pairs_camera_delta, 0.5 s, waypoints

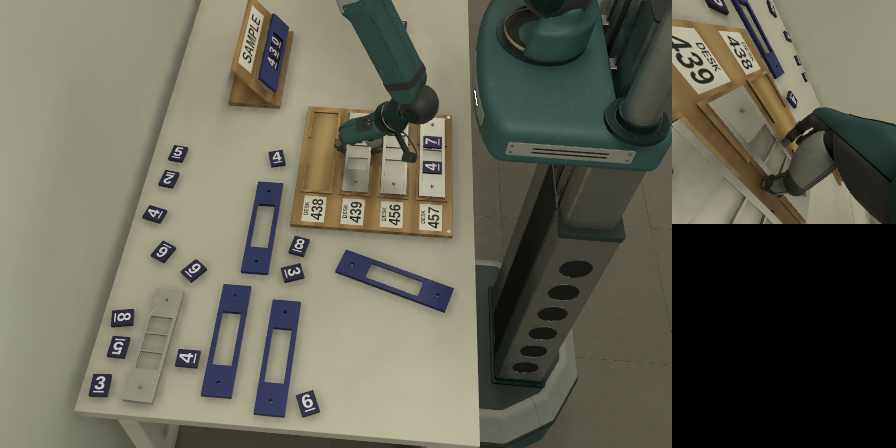R 47 -161 1565, 2 29 96, -100 -7 5, 35, tips 15 12 124, 15 77 125, 6 45 63. Base. Camera 1989, 0 -58 -81

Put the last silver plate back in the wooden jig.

position x=-35 y=+17 z=-48 rotation rx=-3.9 ry=-3.5 rz=-2.3 grip=+20 thumb thumb_x=+0 thumb_y=-13 thumb_z=+0 index index_x=+0 index_y=+17 index_z=+0 middle middle_x=+0 middle_y=-2 middle_z=+9 | base forward=+0 left=+0 turn_left=+0.0
